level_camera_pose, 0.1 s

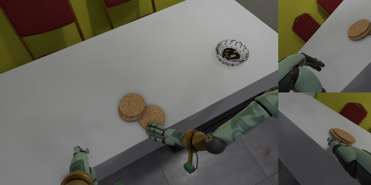R 48 667 163, -25 95 -20, -65 -2 76, 26, tips 47 87 62, 22 120 81, 8 132 81. L -162 533 77, 0 100 0, 46 0 -89, 81, tips 13 10 103, 18 -89 104, 3 -90 105. Camera 1420, -5 87 50, 100 6 0
R512667291475595480435498576026t500500500i500500500m500500500 L459633269500600500546500411081t500500500i500500500m500500500

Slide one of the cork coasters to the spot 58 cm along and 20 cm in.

R515668294475595479435500576025m496496505
